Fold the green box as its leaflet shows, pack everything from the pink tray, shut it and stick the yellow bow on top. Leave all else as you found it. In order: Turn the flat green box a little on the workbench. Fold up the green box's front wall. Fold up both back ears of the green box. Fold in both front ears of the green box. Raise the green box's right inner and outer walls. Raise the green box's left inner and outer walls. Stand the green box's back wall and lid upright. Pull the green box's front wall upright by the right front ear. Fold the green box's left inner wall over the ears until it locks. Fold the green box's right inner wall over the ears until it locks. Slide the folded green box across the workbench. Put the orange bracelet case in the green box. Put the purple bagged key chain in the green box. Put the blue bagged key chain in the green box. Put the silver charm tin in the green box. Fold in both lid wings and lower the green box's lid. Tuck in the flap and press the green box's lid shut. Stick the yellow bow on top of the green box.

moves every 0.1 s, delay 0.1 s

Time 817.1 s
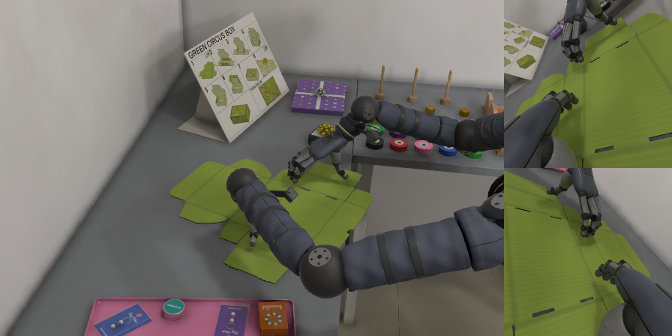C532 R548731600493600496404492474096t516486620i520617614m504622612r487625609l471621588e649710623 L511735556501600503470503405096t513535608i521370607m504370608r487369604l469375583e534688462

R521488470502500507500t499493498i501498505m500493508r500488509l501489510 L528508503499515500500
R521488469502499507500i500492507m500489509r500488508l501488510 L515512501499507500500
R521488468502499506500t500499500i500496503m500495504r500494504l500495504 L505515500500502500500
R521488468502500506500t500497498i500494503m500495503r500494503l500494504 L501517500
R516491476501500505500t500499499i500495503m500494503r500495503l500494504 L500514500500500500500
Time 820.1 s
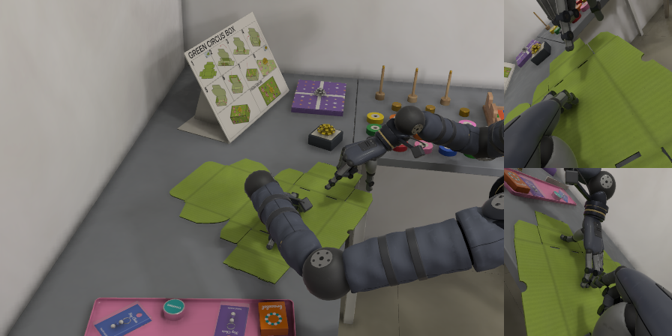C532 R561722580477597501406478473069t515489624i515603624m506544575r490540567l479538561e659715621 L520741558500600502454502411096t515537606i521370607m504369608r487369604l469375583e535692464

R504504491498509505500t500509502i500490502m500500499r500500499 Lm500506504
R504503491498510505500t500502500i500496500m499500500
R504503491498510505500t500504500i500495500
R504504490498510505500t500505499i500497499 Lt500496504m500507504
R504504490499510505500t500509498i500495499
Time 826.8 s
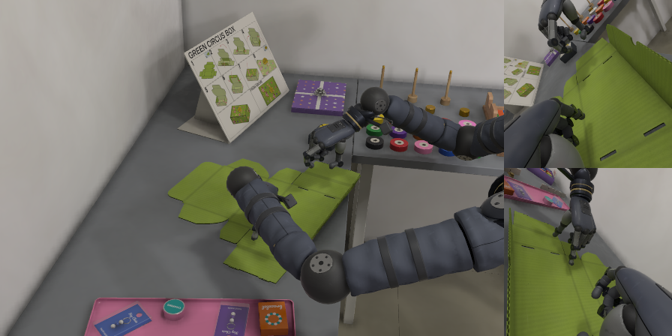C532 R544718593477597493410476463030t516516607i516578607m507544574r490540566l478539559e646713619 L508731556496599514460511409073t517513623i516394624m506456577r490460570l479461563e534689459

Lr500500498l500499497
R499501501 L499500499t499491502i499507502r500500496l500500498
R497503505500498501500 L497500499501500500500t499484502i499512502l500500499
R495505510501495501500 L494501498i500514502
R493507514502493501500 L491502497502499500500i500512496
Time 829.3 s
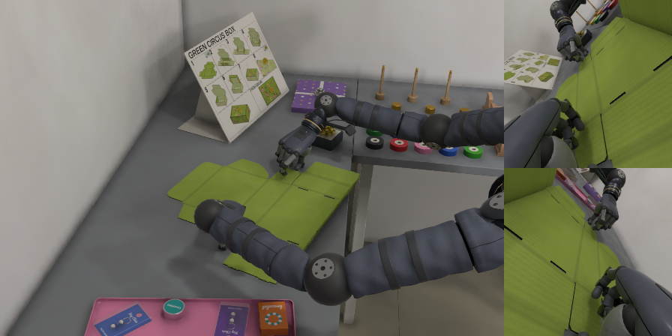C532 R526739619472596492442476422031t515515607i516578607m507544574r490540566l478539559e623702615 L488739551492596528465523409031t515486608i516422607m506456574r490460566l479461560e536693463

R494480490t501501500 L506479510
R494474488t501503499 L507473512t501496498
R493474484i500499500 L510474515502501499500t500496499i500501500e496489503
R491478482497499501500t501508498i500496499m500500498r500501499l501500499 L511478518503501498500t501493499i501504499m500500498r500500498l500500498
R489484480496499502500t502507499m500500497r500501498l501500498 L512484519503501497500m500500497r500500497
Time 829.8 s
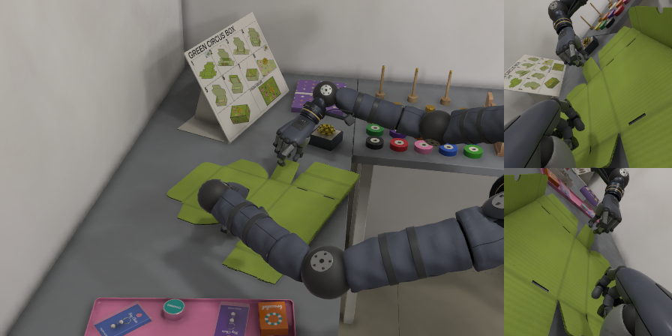C532 R524728615471595492442476422032t514514608i516577607m507544574r490540566l478539559e622700616 L490728555492595529464524410032t514486608i516423607m506456574r490460566l479461560e534689462

R488490479495499502500 L512489521504501497500t502494499i501504499l501500498
R487497478494499502500t502506499i500497500m500500498r500500498l500500498 L512496523506501496500t502494499i500503500m500500498r500499498l501499498
R486505479492499503500t502506499i500496500m500500498r500500498 L511505522507502496500t502494499i500505500m500500498
R486513480492499504500t502504499i501495499l500500498 L510512521507502495500t502495499i500505500r500499498l500499498
R487518480492498504500t502502500i501495499r500501498 L509517521507501495500t502497500i501505499
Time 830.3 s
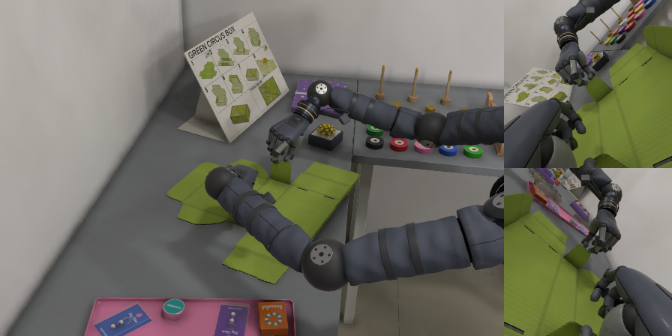C532 R517724604467592481446465424018t516524605i517571606m507544570r490540563l479539557e617700611 L497724567499592538463535414017t516476605i517431606m506456570r490459562l479460557e535691469

R488517481493498504500t501501500m500500499 L510517521507501496500m500500499
R491515482496499503500i500498501 L511515518505501498500i500502500
R494513485t500502500i500499501m500499500r500500501l500500501 L510513513t500498500i500502501r500500501
R496508492t500503500i500497500r500500501 L505508507t500501501i499498502m500500505r500501505l500502503
Rt500499501i499502501m500500505r500499505l500500504 Lt500502501
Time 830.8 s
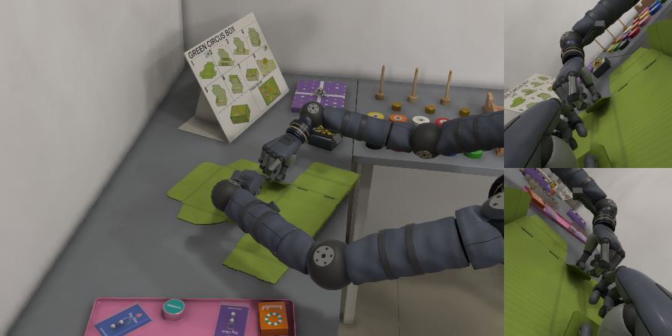C532 R513731596464589474449457425014t517526605i518567606m507543570r490541562l479539556e614703605 L501731575503589545464543417013t517473605i518434606m506456569r490459562l479460556e538696475

Rt500498502r500499503l501499503 Lr500501503
Rt500497502r500499503l500500502 Lt501502501l500500501
R501500500t501497502l500500501 Lt501502501l500499501
hold
hold
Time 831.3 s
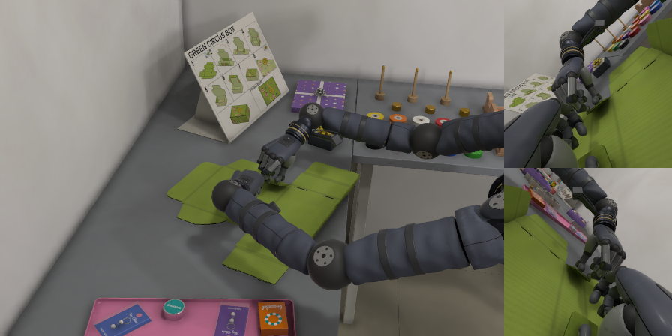C532 R512732595464589474449457425017t517524607i517569607m507544574r490540566l478539560e614704605 L501731575503589545464543417017t517476607i517431608m506456574r491460566l478461559e538696475

Rt500499500
R504493504501501498500t500501499 L498494494498499500500t500499500i500501500
R515477513504504494500t500504498i501497499m500500499r500500499l501500499 L494478479493497501500t500496499i501503499m500500499l501500499e489484476
R526467517506509491500t500507497i501494498m500500497r500500497l501500497e526498528 L496468466490493501500t500493498i501506498m500500497r500500497l501500497
R536475509504516491500t500510497i501492497e540508529 L508474462490485499500t500490497i501509497
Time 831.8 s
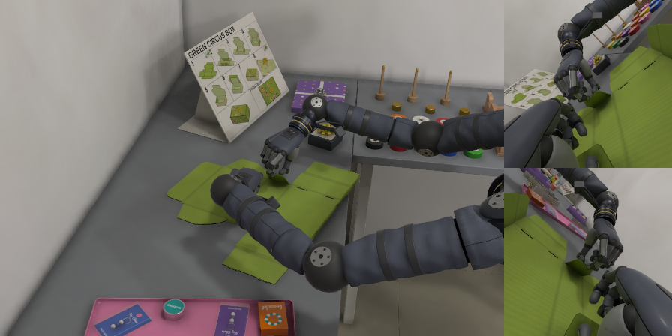C532 R518724600469593481441465427013t517527606i518567607m507544573r490540565l479539559e620703611 L499724567500593537468535412013t517473606i518434607m506456573r491460565l479461559e535691466

R541488500502522492500t501508498i501493498m500500497r500500497l501500497 L520486464492479497500i501508497m500500497r500500497
R543495495500525492500t501506499i501495499m500500497r500500497l501500497 L526494465493475496500t500502501i499497502m500500503r499500503l500500502
R544496493499526492500t500495503i499504503m500500502r500500502l500500502 L530496466494474495500m500500502r500500502l500500502
R546496491499528492500m500500502r500500502 L533496465494473495500e509494456
R547495491500529492500 L533496464493471495500m500500501r500499501l500500501e511500464
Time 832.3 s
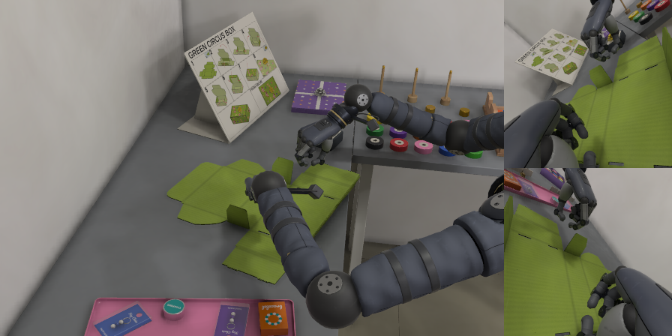C532 R539721600477597494413476456006t518532605i518562606m507544571r491540563l479539557e640709620 L511720550493597524507524403010t517471606i517435608m506457573r490460565l479461559e535685441

R548495492500530492500m500500502r500500502l500500502 L532496463493469495500
R548496493499530492500t500499500e526506501 L531496463493469495500
R545499493499528492500 L529499465493471496500
R540503494500525492500t500501500i500499500r500501501 L526503468493474496500i500501499
R527515496500517494500 L518514478495482497500t500499500i500501500
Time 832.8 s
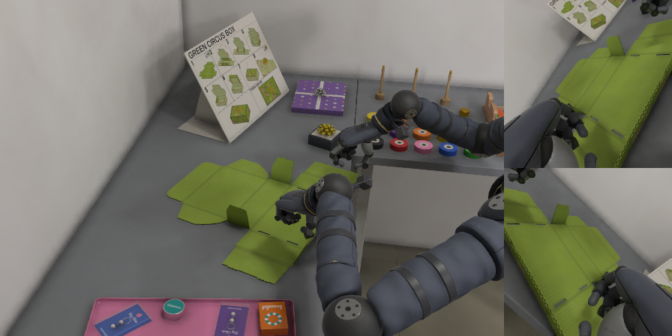C532 R565719596489599502401489507012t518528607i517566608m507544574r491540566l479539560e657712623 L527719530492599508557511419012t517472606i517434608m506457574r490460566l479461559e540685426

R514527498500509496500t500503500i500497500 L509526489497491498500t500497500i500503500
R504528500t500505500i501495500 L502528497498496499500t500495500i501505500
R498521501i501495500 L498521501
R497516502i501495500 L497516502500500500500i501505500
R497513501i500495500 L497514501i500505500
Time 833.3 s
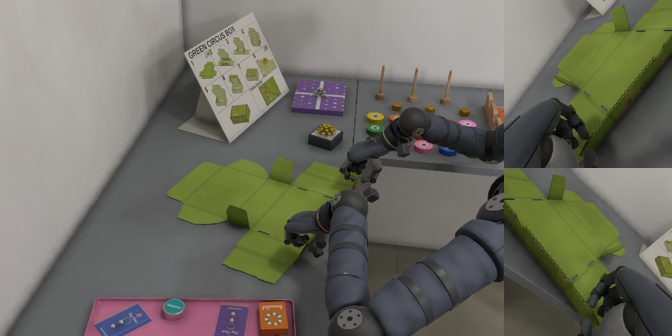C532 R570730596494600504402493519004t518533607i518561608m507544574r491540566l479539560e664716620 L530730525494600503568507427005t518468606i518439608m506457574r490460566l479461559e543689425

R498508501t500501500i500495500 L498509500t500499500i500505500
R499503500t500502500i500497500 Lt500498500i500505500
Rt500503500i500501500 Lt500497500i501505500
Rt500500499i500498499 Lt500497500i500501500
Rt500503497i501494497m500500499r499500498l500500498 Lt500499499i500503498
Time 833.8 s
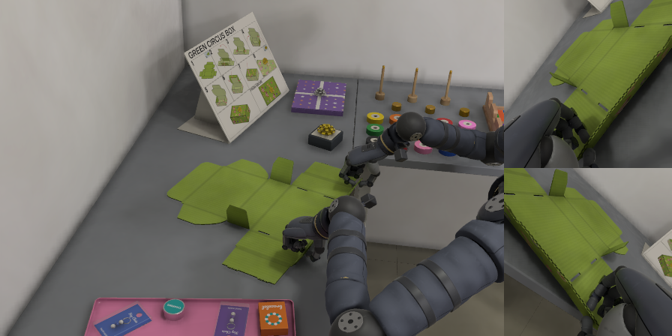C532 R569733596494600504402494519000t518535607i518557608m507544574r491540566l479539560e665717619 L530733525494600504568507427000t517466607i519444609m506457574r490460566l479461559e543691425

Rt501506495i502491495m500500497r500500497 Lt501495497i501506496m500500497r500500497l500500498
Rt501508495i502491495l501500497 Lt501492495i502509494l501500497
R499499500500498500500t501509496i502491496m500500497r500500497 L500499501500502500500m500500497r500500497
R494497502501488501500m500500497r500500497l501501497 L495497505500512501500t501491496i502509495m500500497r500500497l501499497
R488496503502477501500m500500497 L491495509499523503500m500500497r500500497
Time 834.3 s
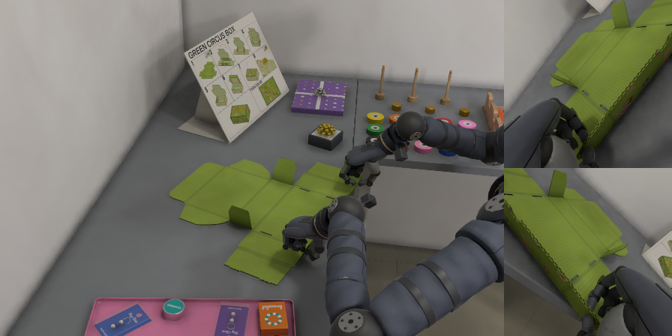C532 R568732597493600504401493512000t518536605i520554608m507544570r490540562l479539556e665716620 L529732526493600504563507422000t518464605i519446607m506457570r490460563l479461556e543690424

R484495502503471501500m500500497r500500497l500500498 L490494513499529504500m500500497l500500498
R483495500504470501500t500508497i500491495m500500497r500500497l500500498 L492494515499530504500m500500497r500500497l500500498
R484494498504470501500 L494494515499530504500
R485494496504471501500t502508497m500500497r500501497l500501498 L495494515498530504500i501508495m500500497r500499497l500499498
R485495494505471501500 L498495516498529504500
